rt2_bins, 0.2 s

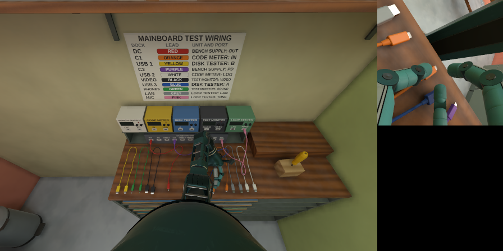R 362 -128 42, -81 -1 -59, -30 86 40, 25, tips 0 -21 153, 18 10 152, -19 11 152. Base. Head 0 50. Camera 107 0 807, 64 0 -77, 0 -100 0

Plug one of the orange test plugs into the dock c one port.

0 125 127 124 128 128 128 211 128 128 128 128 128 128 128 128 128 128 128 128 128 128
